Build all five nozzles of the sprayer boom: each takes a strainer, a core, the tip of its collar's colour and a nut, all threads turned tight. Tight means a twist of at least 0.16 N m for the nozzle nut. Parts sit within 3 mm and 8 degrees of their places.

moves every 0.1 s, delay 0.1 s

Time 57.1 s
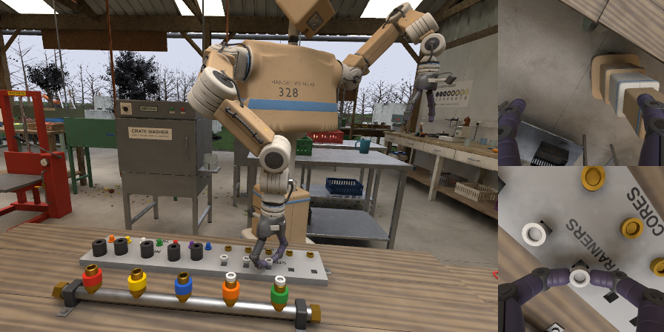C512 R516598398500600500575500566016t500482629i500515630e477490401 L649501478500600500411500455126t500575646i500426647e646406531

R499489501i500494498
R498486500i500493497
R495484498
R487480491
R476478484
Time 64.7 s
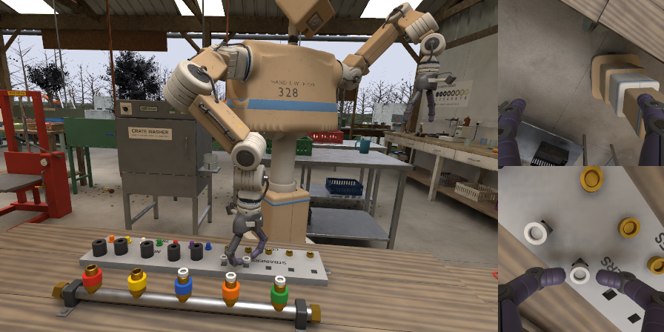C512 R501598399500600500575500566031t500476630i500523630e464487401 L648500478500600500411500455126t500575646i500426647e646406531

hold
R500499501t500505500i500495500
hold
Rt500504500i500495500
Rt500503500i500495500
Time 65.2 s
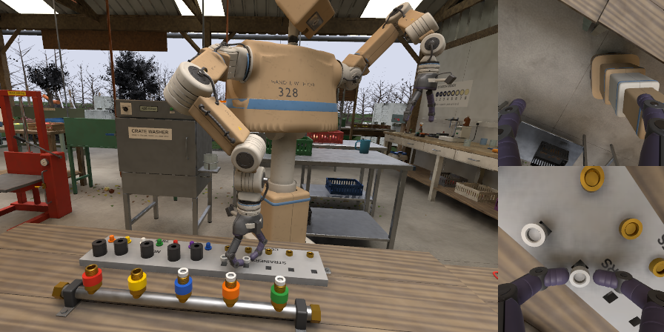C512 R501598399500600500575500566022t500481630i500519630e464488401 L648500478500600500411500455126t500575646i500426647e646406531

Ri500495500
Rt500503500i500495500
Rt500499499i500499499
Rt500501498i500496497
R499498501t500503497i500494496
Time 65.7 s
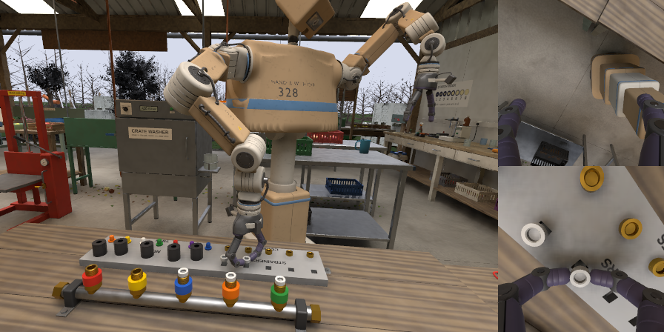C512 R501598399500600500575500566018t500481630i500516631e464488401 L648501478500600500411500455126t500575646i500426647e646406531

R499494501
R499490500t500505498i500494498
R499487500
R497486499t500504499
R488482494
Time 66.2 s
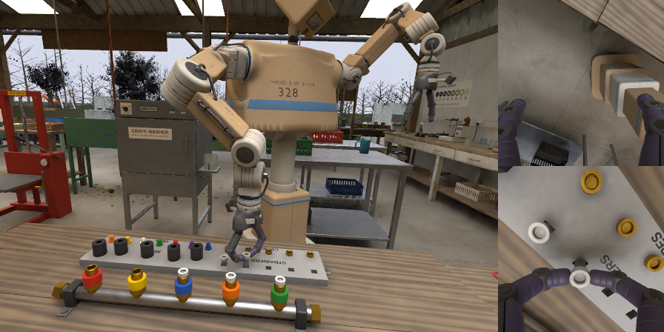C512 R501595399500600500575500566016t500482629i500515630e463486401 L648501478500600500411500455126t500575646i500426647e646406531

R477480488
R467478481
R460478477
R455479474
R456481474e473482507
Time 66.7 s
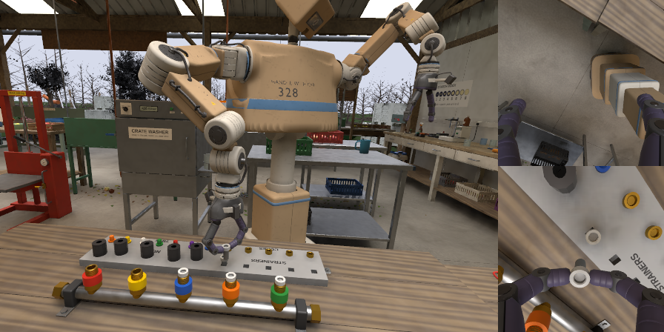C512 R486584391500600500575500566016t500482630i500515630e449477402 L648500478500600500411500455126t500575646i500426647e646406531

R456482474e476483508
R455483474e478487509
R453485473e481491509
R455487473e487493507
R455488474e492493505
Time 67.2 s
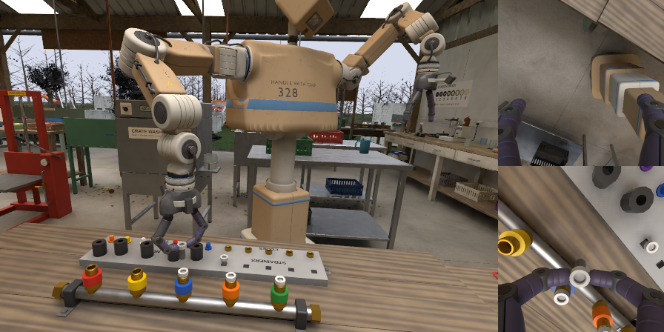C512 R462576376500600500575499566016t500482630i500515630e436470407 L648501478500600500411500455126t500575646i500426647e646406531

R458491476
R468496481
R478501487
R489501494
hold
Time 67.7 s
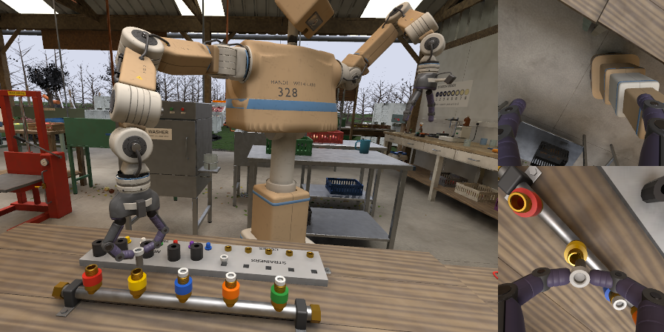C512 R444575366500600501575499566016t500482630i500515630e434469408 L648500478500600500411500455126t500575646i500426647e646406531

hold
hold
R501499502499501500500
hold
R500499501
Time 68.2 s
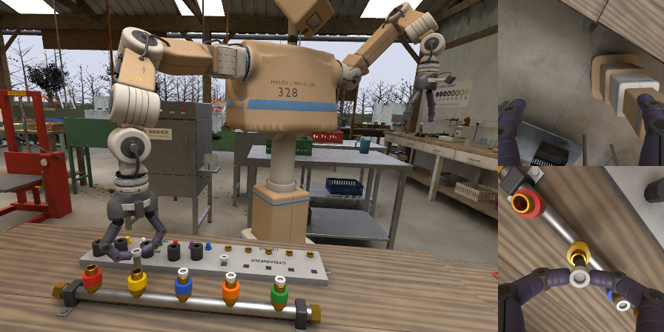C512 R444575366500600500575500566016t500482630i500515630e434469408 L648500478500600500411500455126t500575646i500426647e646406531

R498501499
R498502499
hold
hold
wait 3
R501497502
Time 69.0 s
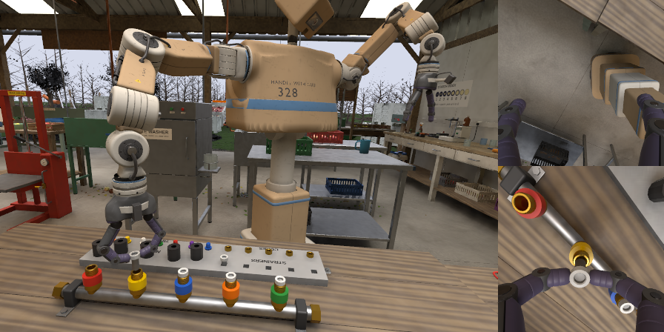C512 R443576365500600500575500566016t500482630i500515630e435470408 L648500478500600500411500455126t500575646i500426647e646406531

hold
R501498502
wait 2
R500501502t500504498i500493497
R500504502500499500500
R500506502
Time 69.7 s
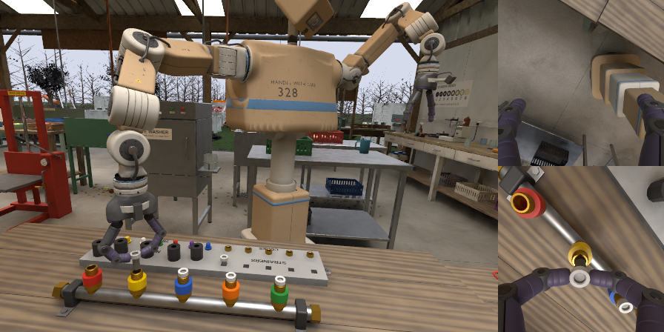C512 R444577366500600500575500566016t500482629i500515630e435470407 L648500478500600500411500455126t500575646i500426647e646406531

R500507502
R501507501
R501507501
R500507502
R500507502
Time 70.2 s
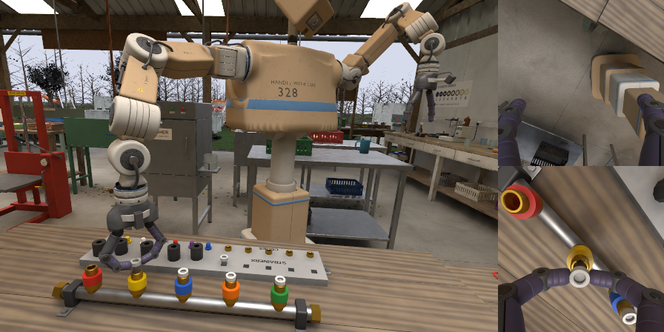C512 R444581366500600500575500566016t500482629i500515630e437473407 L648500478500600500411500455126t500575646i500426647e646406531

R500505501
R500503501t500503499i500495498
R500501502t500501500i500498500
Rt500499500i500501500
Rt500497500i500503500
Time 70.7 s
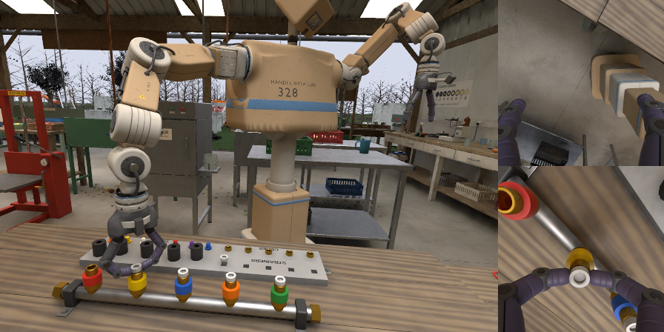C512 R444584366500600500575500566017t500482630i500515630e438475406 L648500478500600500411500455126t500575646i500426647e646406531

Rt500495499i500505499
Rt500493500i500508500
Rt500497500i500506500
hold
hold
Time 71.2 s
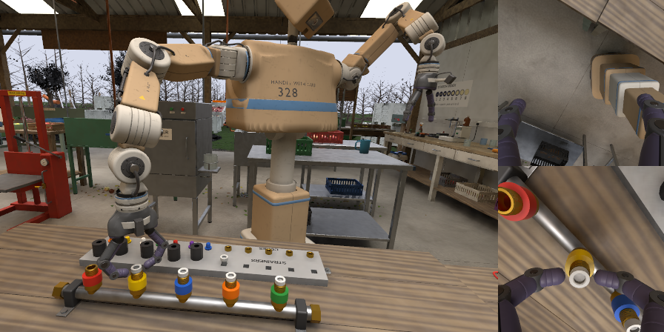C512 R444584366500600500575500566031t500475630i500522630e438475406 L648500478500600500411500455126t500575646i500426647e646406531

hold
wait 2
R502487502
R505476505
R515469514
R526471524
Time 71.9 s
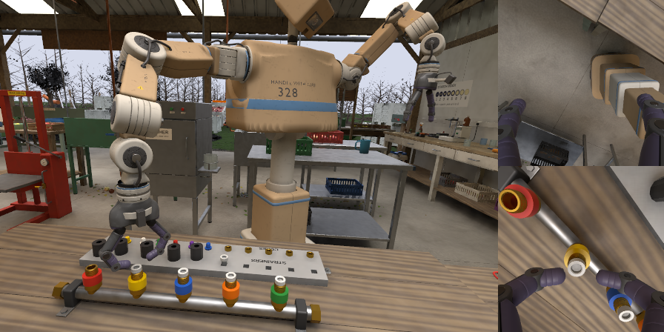C512 R445578367500600499575500566031t500476630i500523630e435472407 L648500478500600500411500455126t500575646i500426647e646406531

R536481531
R541496536
R542509537
R542516536
R540521535
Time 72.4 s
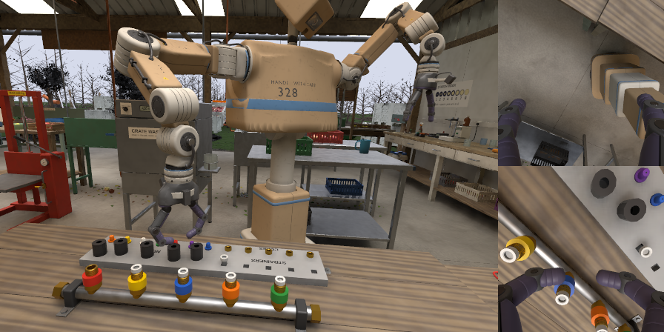C512 R467576384500600499575501566031t500476630i500523630e433470408 L648500478500600500411500455126t500575646i500426647e646406531

R538523534
R536526532e530519488
R533528530
R524525522500500500500
R515519514
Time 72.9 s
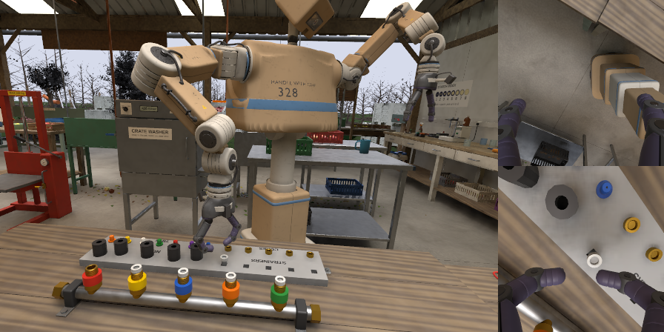C512 R484589398500600500575500566031t500476630i500523630e445478404 L648500478500600500411500455126t500575646i500426647e646406531

R507510507
hold
R499499501
hold
hold
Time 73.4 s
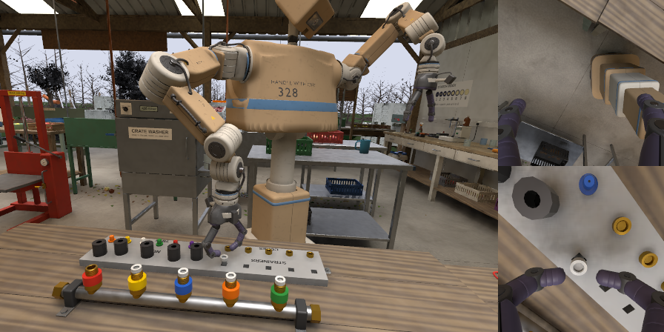C512 R486593401500600500575500566031t500476630i500523630e449483403 L648500478500600500411500455126t500575646i500426647e646406531

hold
hold
R499499500
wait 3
R499502501
R499506501
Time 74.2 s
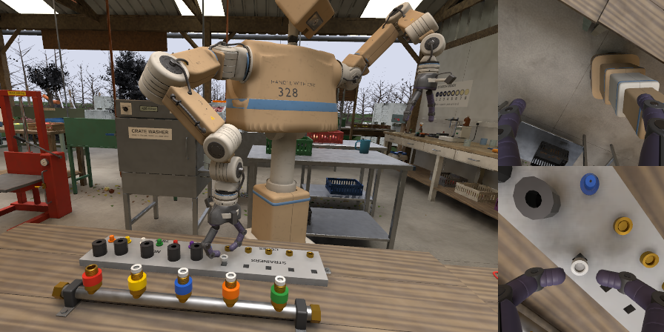C512 R486593400500600500575500566031t500476630i500523630e449483403 L648500478500600500411500455126t500575646i500426647e646406531

R500510501
R500510501
R500508501
R500505501
hold
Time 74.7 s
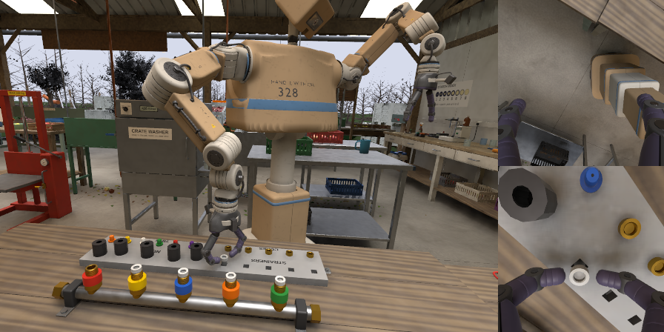C512 R486598400500600500575500566031t500476630i500523630e451486404 L648500478500600500411500455126t500575646i500426647e646406531

hold
hold
Rt500506500i500496500
hold
Rt500505500i500496500
Ri500496500
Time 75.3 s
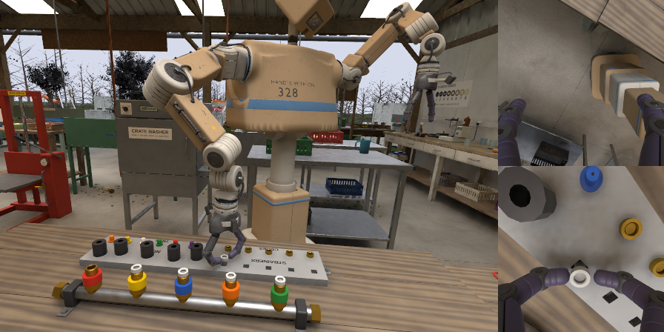C512 R486599400500600500575500566023t500481630i500520630e451486404 L648500478500600500411500455126t500575646i500426647e646406531

Rt500502500i500496500
Rt500497500i500496500
Ri500499500
Rt500501499i500498499
Rt500505498i500495498
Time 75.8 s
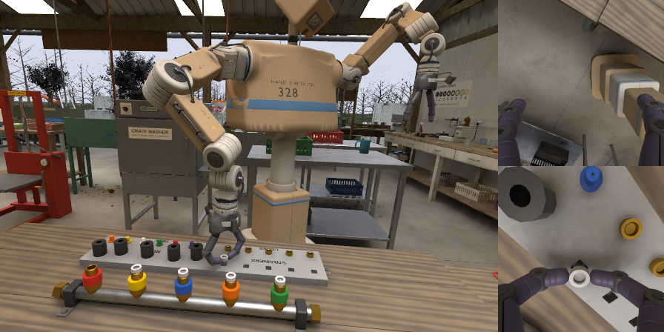C512 R486598400500600500575500566020t500479630i500516630e451486404 L648500478500600500411500455126t500575646i500426647e646406531

Rt500506498i500494497
R499496501
R499492501t500504499i500494498
R499489500
R499487500
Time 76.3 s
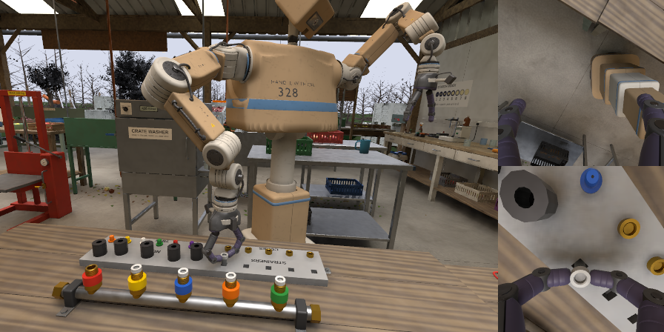C512 R486597400500600500575500566016t500483629i500515630e450485404 L648500478500600500411500455126t500575646i500426647e646406531

R494485498t500505498i500493497
R484483493
R473481487
R463480483
R457480479e472480510
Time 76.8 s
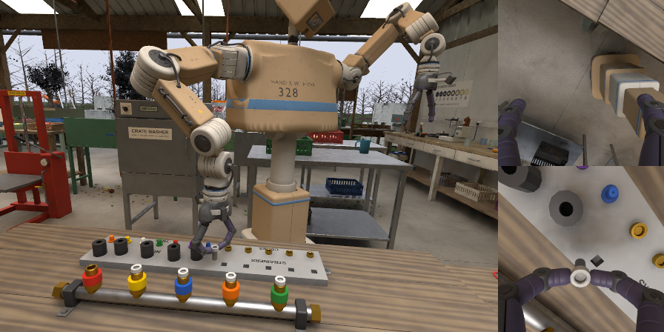C512 R478589396500600500575500566015t500483630i500515630e443480405 L648501478500600500411500455126t500575646i500426647e646406531

R455482478
R455483478
R454484478
R455485478
R455486478
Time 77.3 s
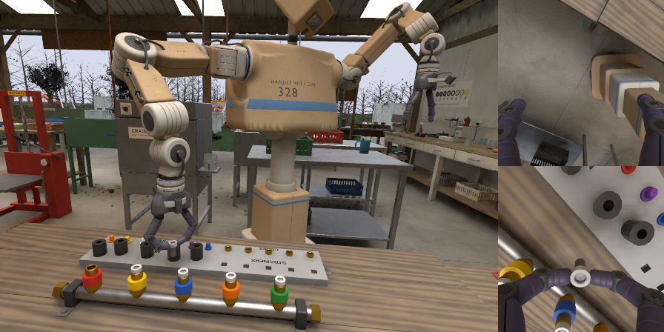C512 R454580385500600500575500566015t500483630i500515630e428471412 L648500478500600500411500455126t500575646i500426647e646406531

R453486477
R454487477
R454489477
R457491479
R463495482
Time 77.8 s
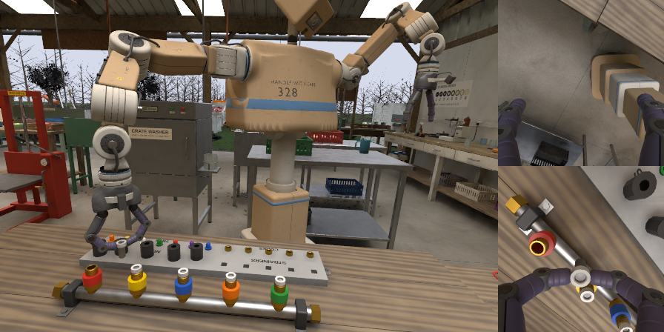C512 R429574373500600500575500566015t500483630i500515630e424469415 L648500478500600500411500455126t500575646i500426647e646406531

R473500487
R483502493
R493500498
hold
hold
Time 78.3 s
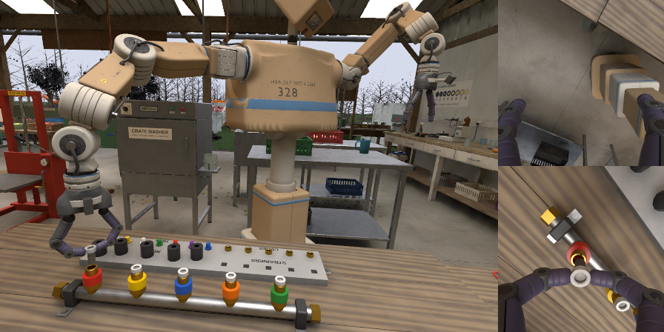C512 R419575368500600500575500566015t500483630i500515630e428472413 L648500478500600500411500455126t500575646i500426647e646406531

hold
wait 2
R502499502
hold
hold
R500498502
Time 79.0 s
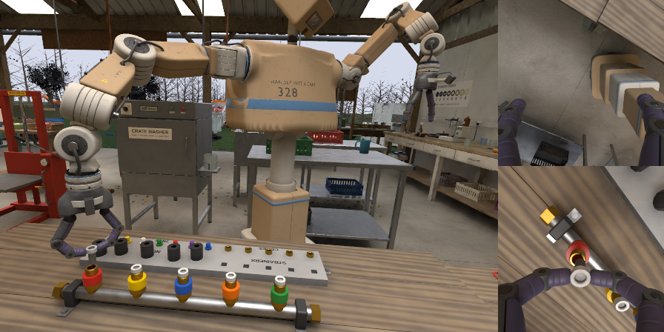C512 R419575368500600500575500566015t500483630i500515630e428472413 L648500478500600500411500455126t500575646i500426647e646406531

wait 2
R499499501
R498500500
R499504500
R500508501
R501509502
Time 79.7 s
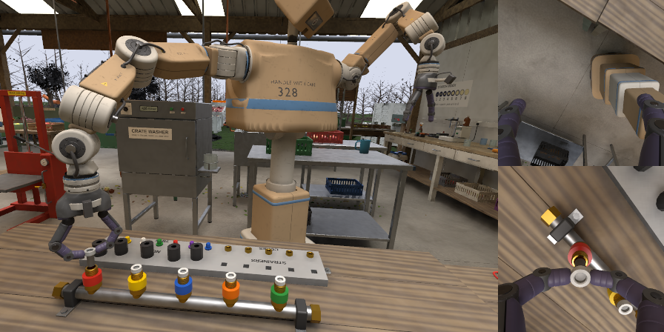C512 R419577367500600500575500566015t500483630i500515630e429473412 L648500478500600500411500455126t500575646i500426647e646406531

R501510502
R500510502
R500509501
R501507501
R500504501t500503499i500495498
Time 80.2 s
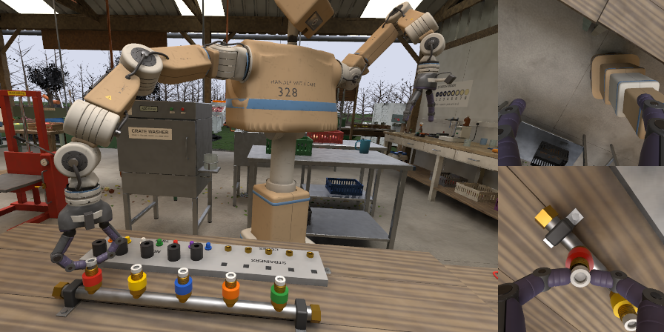C512 R419583367500600500575500566015t500483630i500515630e432477411 L648500478500600500411500455126t500575646i500426647e646406531

Rt500501499i500498499
R501500502t500498501i500501500
Rt500496501i500503500
Rt500494501i500504499
Rt500492502i500507500
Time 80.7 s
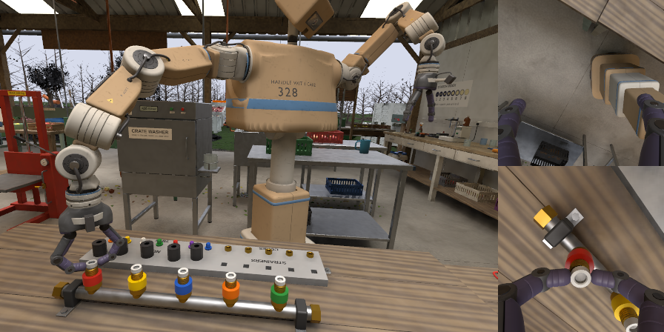C512 R419584367500600500575500566020t500481629i500518630e433479411 L648500478500600500411500455126t500575646i500426647e646406531

Rt500495501
Rt500498500
hold
Rt500501500
hold
hold
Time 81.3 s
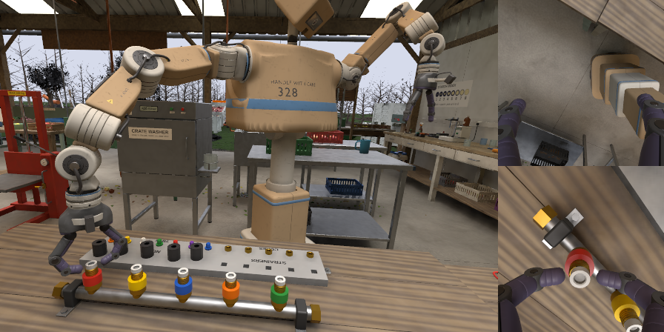C512 R419584367500600500575500566031t500476630i500524630e433479411 L648500478500600500411500455126t500575646i500426647e646406531

hold
R503488502
R507478504
R521475510
R536478516
R545484519
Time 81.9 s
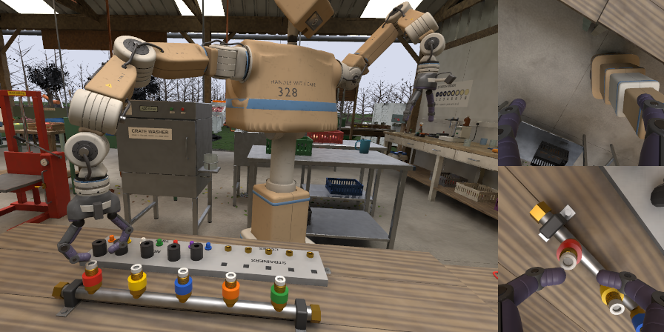C512 R425577369500600499575501566031t500476630i500524630e428472413 L648500478500600500411500455126t500575646i500426647e646406531

R549491520
R551497521
R551500520
R552501521e515501487
R551502521
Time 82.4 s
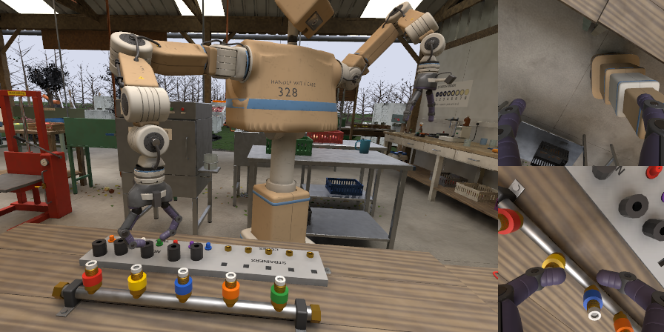C512 R453574380499600499575501566031t500476630i500524630e427469413 L648500478500600500411500455126t500575646i500426647e646406531

R550503521
R549505521
R550506521
R549506520
R550507520
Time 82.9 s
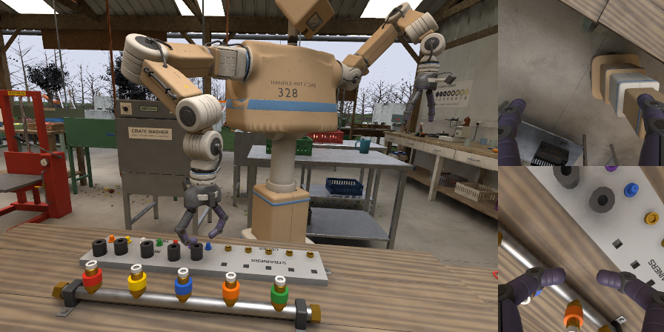C512 R477577389499600500575501566031t500476630i500524630e437472406 L648500478500600500411500455126t500575646i500426647e645406531

R549507520
R549508521e543511488
R549509520
R549510520
R549510520
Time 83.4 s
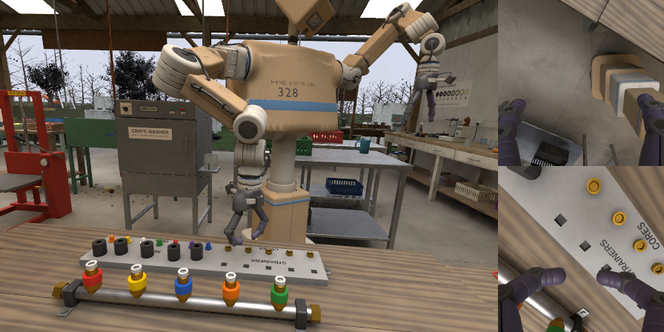C512 R503582398499600500575501566031t500476630i500524630e458479399 L648500478500600500411500455126t500575646i500426647e646406531

R547510520
R549511520
R548512520
R547512519e550512513
R546513519
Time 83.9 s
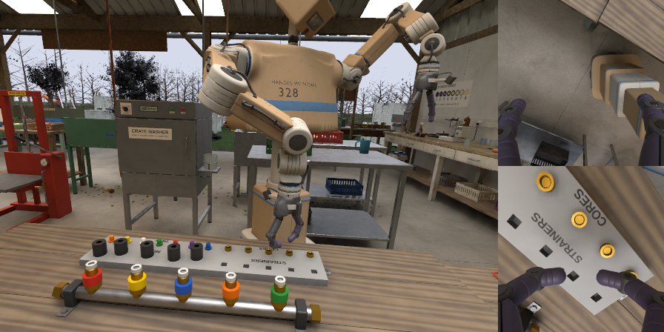C512 R529589408499600500575501566031t500476630i500524630e483488401 L649501478500600500411500455126t500575646i500426647e646406531

R543513517
R532513513
R520511509
R509506505
R502501502
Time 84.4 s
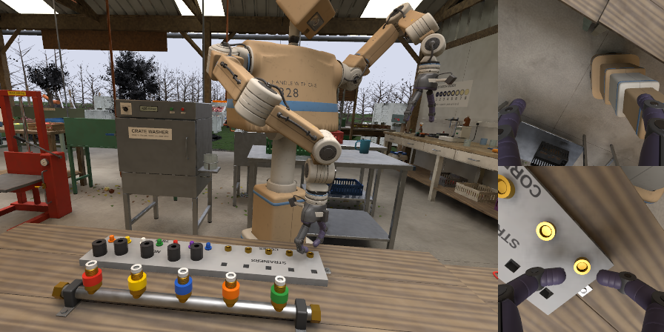C512 R547596414499600500575501566031t500476630i500524630e504494410 L649501479500600500411500455126t500575646i500426647e646406531

R499499500
hold
hold
R498502500
R498506500
R498509501
